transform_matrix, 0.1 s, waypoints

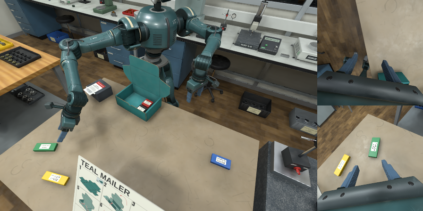R 344 -731 99, -2 -63 -78, -98 15 -10, 66. L 525 -79 162, 0 2 -100, 9 -100 -2, 70. Base. Camera 902 -567 719, -56 38 -74, 54 84 3
right matrix: -0.183 -0.983 -0.019 0.344 -0.760 0.154 -0.631 -0.731 0.623 -0.101 -0.775 0.099; gripper: 0.066
left matrix: 0.996 0.094 0.002 0.525 0.094 -0.995 0.019 -0.079 0.004 -0.018 -1.000 0.162; gripper: 0.070
base: 0.000 0.000 0.000

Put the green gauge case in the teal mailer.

right matrix: -0.345 -0.900 -0.265 0.336 -0.691 0.435 -0.578 -0.771 0.636 -0.017 -0.772 0.080
left matrix: 0.996 0.094 0.003 0.524 0.094 -0.995 0.015 -0.079 0.004 -0.015 -1.000 0.161
